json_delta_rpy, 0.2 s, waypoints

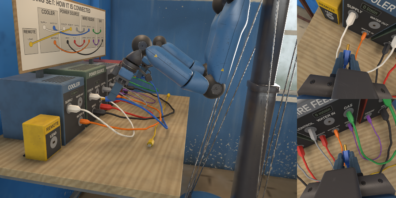R 507 -182 193, 48 -12 -87, -24 -97 1, 19. L 506 331 192, 46 13 -88, 25 -97 -1, 19. Base. Camera 220 1180 427, 16 -95 -26, -98 -18 5

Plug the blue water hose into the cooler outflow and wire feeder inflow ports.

{"right": {"position": {"x": 28.1, "y": 7.3, "z": -12.3}, "rotation": {"roll": 0.0, "pitch": 0.0, "yaw": 7.0}, "grip": 0.00}, "left": {"position": {"x": 30.8, "y": -27.1, "z": -12.4}, "rotation": {"roll": 0.1, "pitch": -1.0, "yaw": -8.5}, "grip": 0.00}, "base": {"forward": 0.0, "left": -0.1, "turn_left": 0.0}}
